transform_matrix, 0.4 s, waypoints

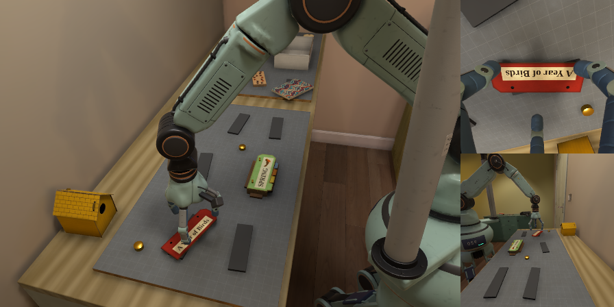R 253 472 76, 0 0 -100, 10 99 0, 98, tips 0 -57 147, 49 28 147, -49 28 147. Base. Camera -254 610 690, 70 -35 -63, -48 -88 -5
matrix: -0.995 0.103 -0.004 0.253 0.103 0.995 0.000 0.472 0.004 0.000 -1.000 0.076; gripper: 0.098; thumb: 0.000 -0.057 0.147; index: 0.049 0.028 0.147; middle: -0.049 0.028 0.147
base: 0.000 0.000 0.000

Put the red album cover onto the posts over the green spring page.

matrix: -0.995 0.102 -0.005 0.253 0.102 0.995 0.001 0.471 0.005 0.000 -1.000 0.026; thumb: 0.000 -0.057 0.146; index: 0.049 0.029 0.146
